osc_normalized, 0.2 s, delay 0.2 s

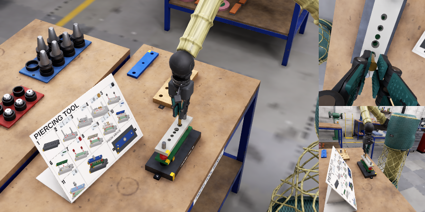R 704 32 196, -1 0 -100, 93 -38 0, 13. Base. Camera 651 1275 1387, 8 -73 -68, -99 -10 0

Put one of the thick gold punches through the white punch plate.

[0.003, -0.001, -0.026, 0.000, 0.000, 0.000, 1.00, 0.000, 0.000, 0.000]
